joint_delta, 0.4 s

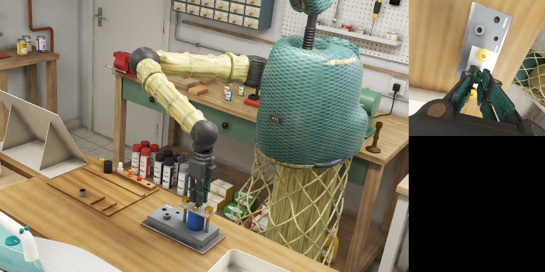R joints 99 23 76 102 -84 -78 -20, 698 62 159, 0 0 -100, -99 -14 0, 13. Torso joints 695. Camera 1878 1053 1042, -70 -59 -39, -67 74 9

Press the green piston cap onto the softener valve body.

R495499496499494506500487 T499
